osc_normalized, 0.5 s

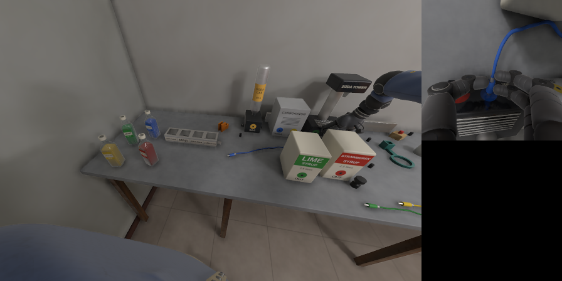R 1042 -144 48, 10 25 -96, -49 86 17, 8, tips 0 -17 159, 15 14 161, -15 14 160. Base. Head 35 40. Camera 127 45 568, 62 45 -65, 58 -81 -1

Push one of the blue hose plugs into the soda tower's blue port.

[-0.003, 0.003, 0.001, 0.009, -0.010, -0.014, 1.00, 0.000, 0.080, -0.055, 0.000, -0.065, -0.043, 0.000, -0.063, -0.040, 0.000, 0.000, 0.000, 0.000, 0.000]
